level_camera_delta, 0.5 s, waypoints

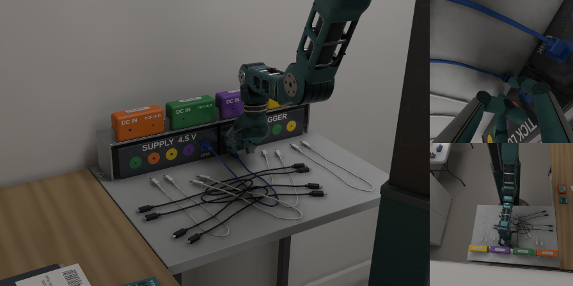R 82 723 1483, -19 88 44, -33 -48 82, 34, tips 0 29 106, 20 12 153, -20 12 152. Base. Camera 1563, 0 43 90, 100 0 0

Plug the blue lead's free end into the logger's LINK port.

R487457486500500499499t500500500i499500500m499500500 B500500500
